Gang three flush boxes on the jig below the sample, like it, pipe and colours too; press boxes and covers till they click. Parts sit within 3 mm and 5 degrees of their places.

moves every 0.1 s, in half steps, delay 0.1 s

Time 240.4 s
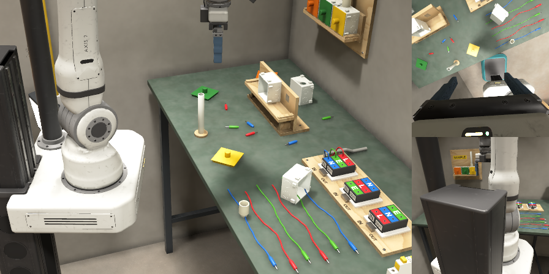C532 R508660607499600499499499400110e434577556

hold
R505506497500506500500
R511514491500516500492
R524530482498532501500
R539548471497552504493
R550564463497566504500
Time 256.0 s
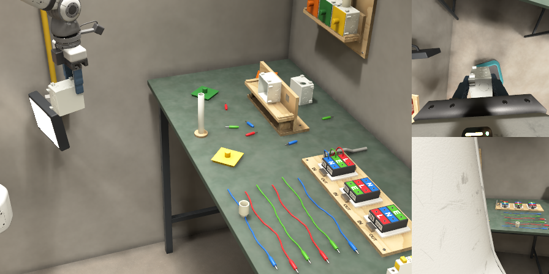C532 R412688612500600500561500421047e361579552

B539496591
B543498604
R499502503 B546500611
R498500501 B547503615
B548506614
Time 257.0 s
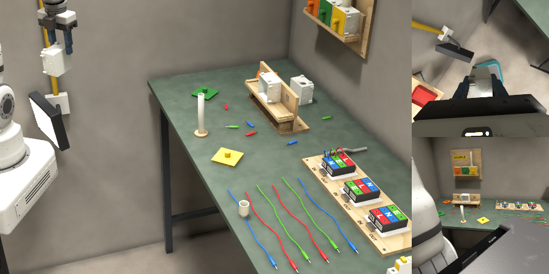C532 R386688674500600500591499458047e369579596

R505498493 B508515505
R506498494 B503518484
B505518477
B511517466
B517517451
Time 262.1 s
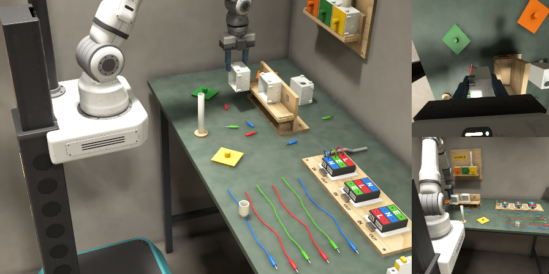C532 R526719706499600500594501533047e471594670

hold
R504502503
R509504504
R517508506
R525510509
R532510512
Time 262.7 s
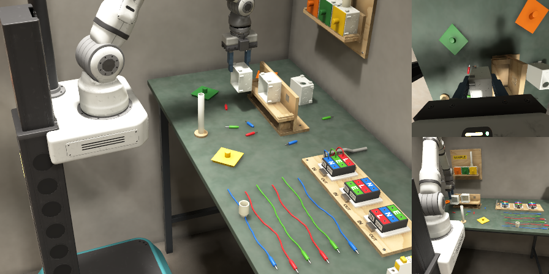C532 R529721707499600500594501533047e474596672

R535508513
R534506511
R531502510
R523500508
R514498504
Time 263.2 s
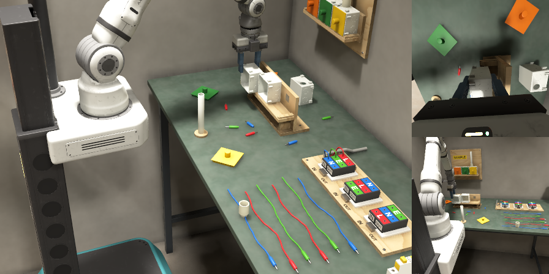C532 R538723710499600500594501533047e480601674

R505498502
hold
hold
R500500500500500500510
hold
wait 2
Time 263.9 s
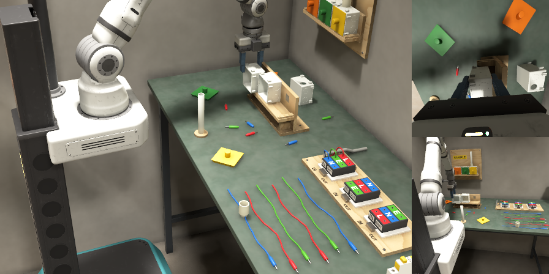C532 R539722710499600500594501533057e480601674

R499490498
R500474500
R498458497499510498500
R493444492500526496500
R485454485503548494507
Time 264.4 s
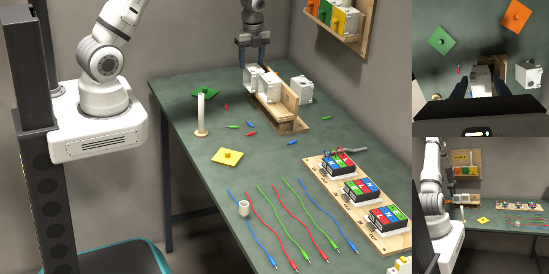C532 R539716710500600500596500528057e476597671

R476480477506572490500
R472500470508586489511
R472504470512590489500
R472506470515590489500
R471508473517590490500
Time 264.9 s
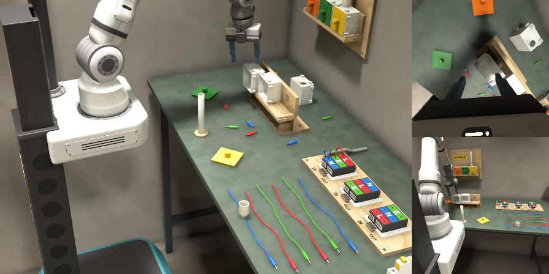C532 R532712703512599503590491457068e466590665

R477514479518586492500
R482522485519580496500
R491522491517566497500
R495516496511544499500
R497510499506522499500
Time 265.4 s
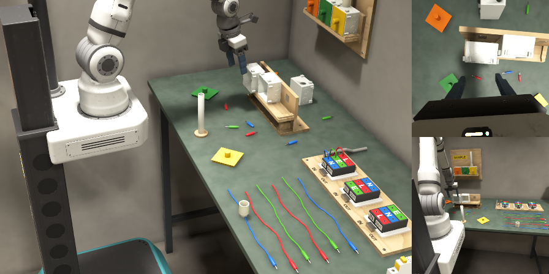C532 R527717699521598506539498408068e463588664

R498504501503510501500
R500502500
R500500500500500500500
hold
hold
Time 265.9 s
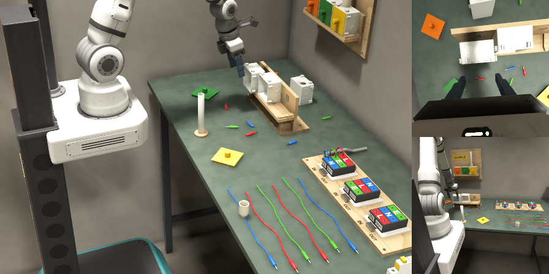C532 R527718699521597507532499405068e464588664

R501506502
R504516503
R509530504
R515540506502500499500
R526534510
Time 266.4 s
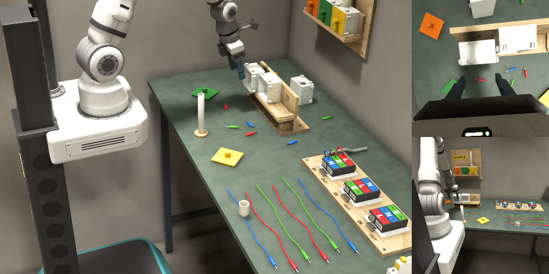C532 R528723699521597507532500405068e469591667

R535520513
R537508514
R536502515
R532500512
R525500509
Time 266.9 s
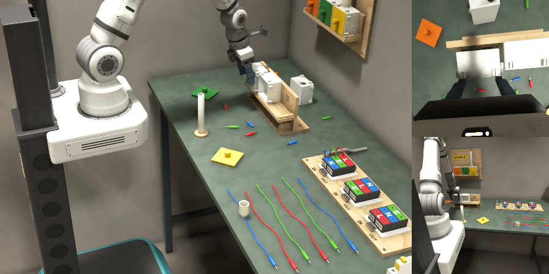C532 R537727703522597507532500405068e475596670

R523498508
R529496511
R532496512503500496500
R535496513
hold
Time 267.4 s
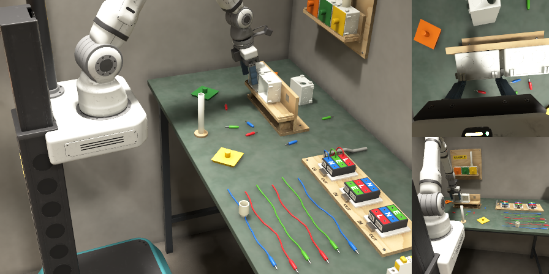C532 R538727703518598506532500405068e477598670

R533498514
hold
hold
R525498511
R515496506504500491503
R494492497504500491500
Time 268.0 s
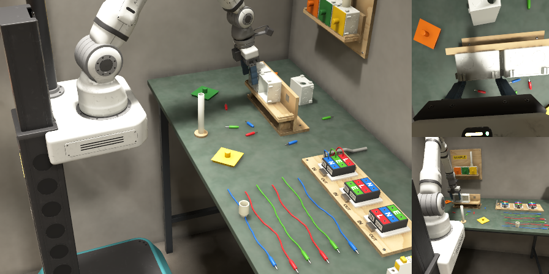C532 R538727703518598506532500405068e477597670

R472486483502500492521
R462462461
R473436451
R487444459502500499500
R494468476
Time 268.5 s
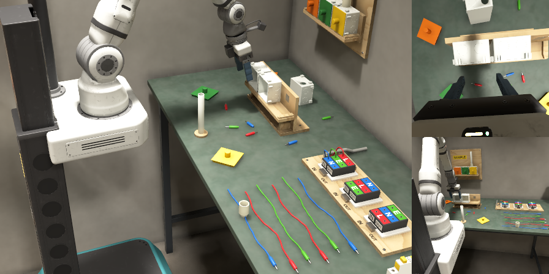C532 R532717695522597507532500405082e465588661

R497488490
R498494497
hold
hold
hold
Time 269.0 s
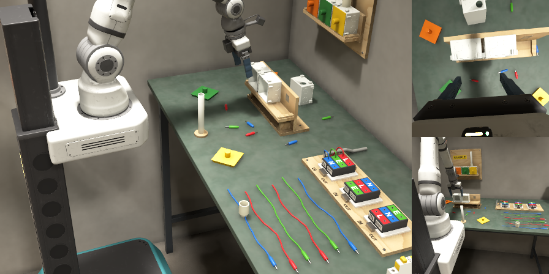C532 R531714693522597508532500405089e463587660

R500492512497490499495
R498480526493476499500
R499470548486458499500
R507466570478440498500
R525478587470428499495
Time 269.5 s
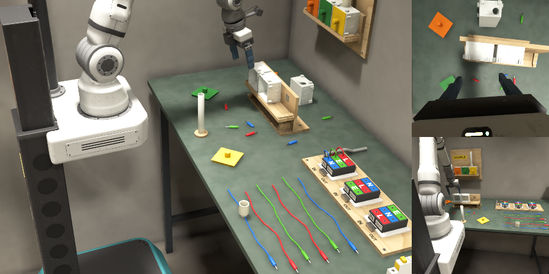C532 R532708703521598504559491420084e462588664

R545496597464424502500
R561514601463426503494
R572526600461430504500
R578532591458432503500
R587538578454432503500
